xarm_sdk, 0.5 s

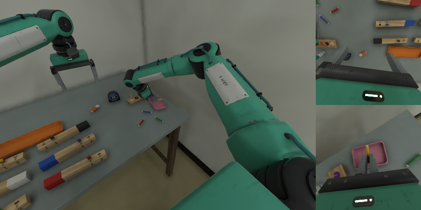R 697 -373 852, -10 -60 -79, -97 22 -4, 8. L 692 -25 1071, 0 0 -100, 0 100 0, 110. Camera 130 -46 1352, 65 -40 -64, -52 -85 0
right.set_servo_cartesian([697.5, -372.9, 851.6, -176.9, -37.5, -104.6])
right.set_gripper_position(63)
left.set_servo_cartesian([692.4, -25.2, 1070.9, 179.9, -0.1, -180.0])
left.set_gripper_position(850)

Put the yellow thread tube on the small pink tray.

right.set_servo_cartesian([697.2, -373.4, 840.2, -179.7, -42.0, -99.8])
right.set_gripper_position(0)
left.set_servo_cartesian([692.1, -25.3, 1070.9, 179.9, -0.1, -180.0])
